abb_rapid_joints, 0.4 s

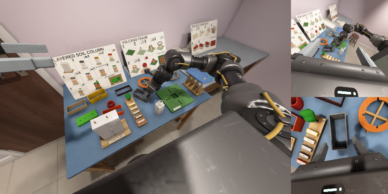R joints 74 49 -78 118 -69 -19 -69, 522 -227 86, 33 31 -89, 65 -76 -2, 74. L joints 83 45 -28 133 -64 12 -55, 425 99 475, 26 -92 -30, -95 -30 11, 110. Torso joints 686. Base. Head -25 52. Camera 119 -31 595, 56 -26 -79, -42 -91 0
T_ROB_R: MoveAbsJ [74.4,49.4,-77.9,117.9,-69.1,-19.0,-68.8], vmax, fine, tool0;
T_ROB_R: g_MoveTo 74.0;
T_ROB_L: MoveAbsJ [82.7,45.5,-28.4,133.4,-63.6,11.9,-54.9], vmax, fine, tool0;
T_ROB_L: g_MoveTo 110.0;
Set_torso [686.5];
Set_base [0.0,0.0,0.0];
Set_head [-24.5,51.9];

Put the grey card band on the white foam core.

T_ROB_R: MoveAbsJ [79.6,45.6,-83.9,119.0,-71.9,-22.2,-55.6], vmax, fine, tool0;
T_ROB_L: MoveAbsJ [82.8,45.4,-28.5,133.4,-63.7,11.8,-54.8], vmax, fine, tool0;
